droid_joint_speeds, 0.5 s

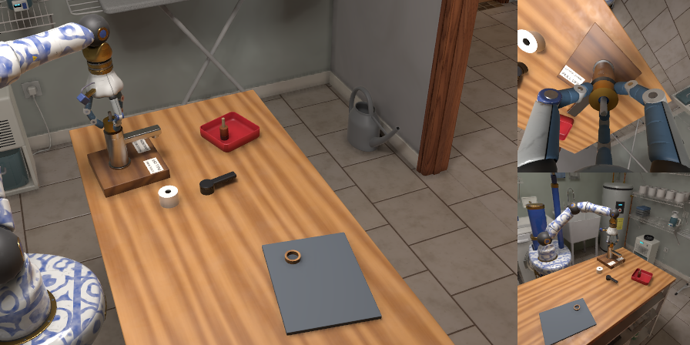R joints 80 -48 113 72 43 87 -79, 288 478 1003, -1 -1 -100, -45 89 -1, 37, tips 0 -26 146, 23 12 146, -22 14 146. Torso joints 473. Base. Camera 401 -929 1847, 15 78 -60, 98 -21 -3

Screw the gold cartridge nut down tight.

[-0.07, -0.20, -0.34, -0.01, 0.30, 0.17, 1.93, 0.85, 0.000, 0.000, 0.000, -0.001, 0.003, -0.002, -0.001, -0.003, -0.001, 0.000, 0.000, 0.000, 0.000]
